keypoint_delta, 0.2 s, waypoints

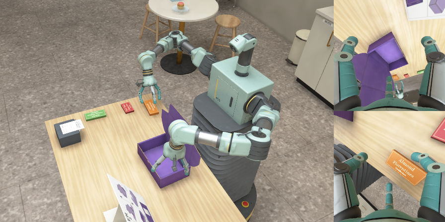R -37 1241 1479, 18 86 -47, -28 51 82, 106, tips 0 -61 147, 53 31 147, -53 30 146. L 60 1094 891, -11 98 18, -87 0 -49, 142, tips 0 82 146, 71 -41 147, -71 -41 146. Base. Camera 2127, 3 67 74, 100 -4 0

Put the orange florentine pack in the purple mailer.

R502503506505498499494503503t500500500i500500500m500500500 L500500500500500499500499499t500500500i500500500m500500500 B500500500
